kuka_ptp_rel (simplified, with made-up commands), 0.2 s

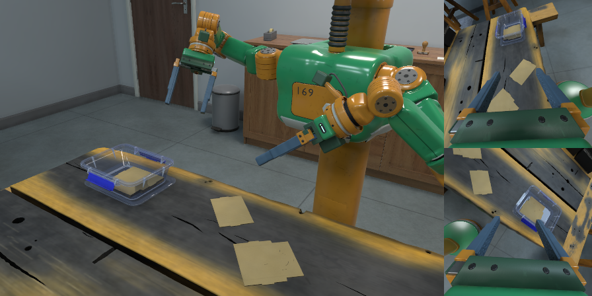R joints 78 106 -42 136 -72 77 -3, 319 -259 184, 57 18 -80, 57 -79 23, 80. L joints 51 44 -26 118 -86 82 -29, 370 43 158, 22 -75 -62, -97 -13 -19, 80. Torso joints 659. Camera 926 401 474, -68 -60 -42, -66 75 0

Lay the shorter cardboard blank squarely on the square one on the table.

L: PTP_REL {A1 7.43, A2 -10.41, A3 -11.52, A4 -10.04, A5 -5.13, A6 5.44, A7 -7.03}
